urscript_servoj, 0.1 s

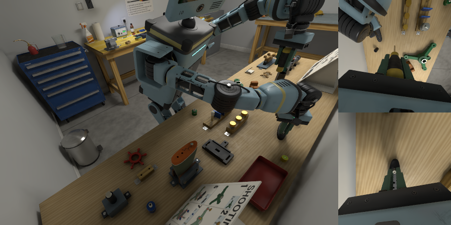R joints 101 8 -84 48 79 -87 116, 632 -100 38, 0 -1 -100, -97 -24 0, 10. L joints 140 5 -103 64 -60 94 122, 530 4 313, 0 -1 -100, -90 44 0, 29. Torso joints 450. Base. Camera 483 -773 619, -46 61 -65, 84 53 -9
servoj([1.7630, 0.1469, -1.4682, 0.8426, 1.3822, -1.5144, 2.0226]) # right
rq_move(232) # right
servoj([2.4490, 0.0820, -1.7890, 1.1252, -1.0396, 1.6373, 2.1261]) # left
rq_move(188) # left
set_torso([0.450])
set_base([0.000, 0.000, 0.0000])

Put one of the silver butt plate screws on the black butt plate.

servoj([1.7610, 0.1499, -1.4659, 0.8469, 1.3835, -1.5115, 2.0236]) # right
rq_move(238) # right
rq_move(254) # left
set_base([0.000, 0.000, -0.0001])
